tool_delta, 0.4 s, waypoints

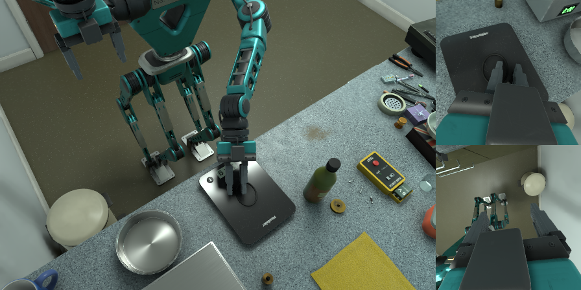R -226 482 514, 5 100 -4, -84 2 -55, 86. L 82 746 356, 5 62 -79, -100 0 -7, 24. Camera 782, 4 84 55, 100 -5 0

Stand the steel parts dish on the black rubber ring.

R560540562506519512486 L506499493500500500500
